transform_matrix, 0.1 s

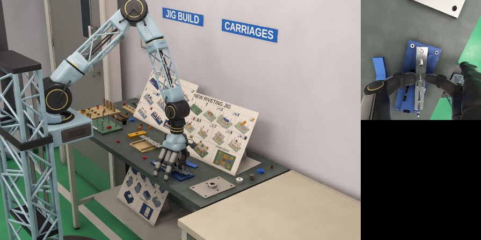R 449 -348 27, -4 -1 -100, -98 -19 4, 16, tips 0 -21 158, 30 102 174, 0 18 160, -30 102 174. Base. Camera -753 -1840 1011, 59 72 -36, 77 -64 0
matrix: 0.192 -0.981 -0.041 0.449 -0.981 -0.191 -0.007 -0.348 -0.001 0.041 -0.999 0.027; gripper: 0.016; thumb: 0.000 -0.021 0.158; index: 0.030 0.102 0.174; middle: 0.000 0.018 0.160; ring: -0.030 0.102 0.174
base: 0.000 0.000 0.000

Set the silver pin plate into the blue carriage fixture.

matrix: 0.192 -0.981 -0.034 0.449 -0.981 -0.191 -0.012 -0.348 0.006 0.036 -0.999 0.027; gripper: 0.002; thumb: 0.000 -0.008 0.149; index: 0.030 0.099 0.175; middle: 0.000 -0.006 0.147; ring: -0.030 0.099 0.175
